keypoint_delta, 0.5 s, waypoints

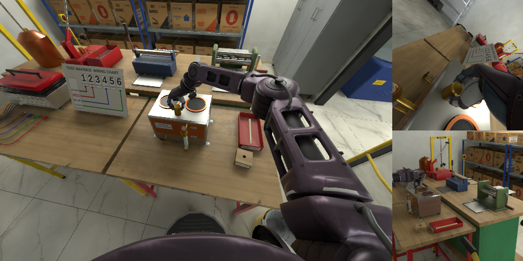R -87 415 457, 0 100 0, -98 0 21, 26, tips 13 21 104, 20 60 105, 5 60 105, -8 34 53, -18 33 48. Base. Camera 654, 0 79 61, 100 0 0

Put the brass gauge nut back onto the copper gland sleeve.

R501485499484500504514500498t501513497i499492499m500493498r500500497l500500497 B500500500
